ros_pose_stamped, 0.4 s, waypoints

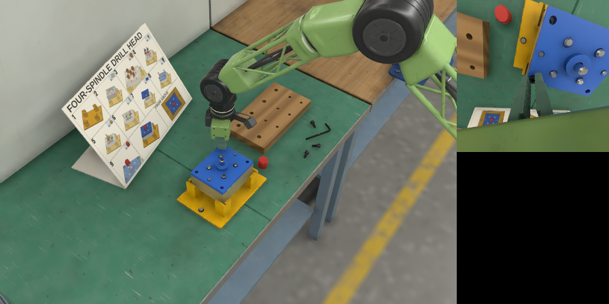R 953 -132 110, 0 0 -100, -20 98 0, 10. Base. Camera 633 786 1202, 21 -62 -75, -95 -32 0
pose: {position: {x: 0.9525, y: -0.1318, z: 0.1096}, orientation: {x: -0.101, y: 0.995, z: 0.000, w: 0.001}}
gripper: {position: 0.0102}
base: {forward: 0.0000, left: 0.0000, turn_left: 0.000}

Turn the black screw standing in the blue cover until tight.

pose: {position: {x: 0.9524, y: -0.1319, z: 0.1117}, orientation: {x: -0.031, y: 1.000, z: -0.001, w: -0.001}}
gripper: {position: 0.0252}
base: {forward: -0.0002, left: -0.0004, turn_left: 0.000}
